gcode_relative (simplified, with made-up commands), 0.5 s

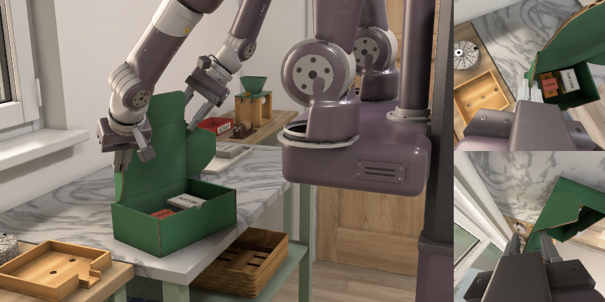R 474 -85 238, 47 45 -76, -84 -3 -54, 42. L 494 147 189, 47 -38 -80, -63 -78 0, 6. Base. Camera -186 1024 503, 43 -87 -26, -90 -44 -2

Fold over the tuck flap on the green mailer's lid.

T1 G91 G1 X-0.1 Y-0.4 Z-5.3 A-0.3 B-0.8 C-0.1 S41.9
T2 G91 G1 X0.0 Y0.0 Z0.0 A0.0 B0.0 C0.0 S4.2
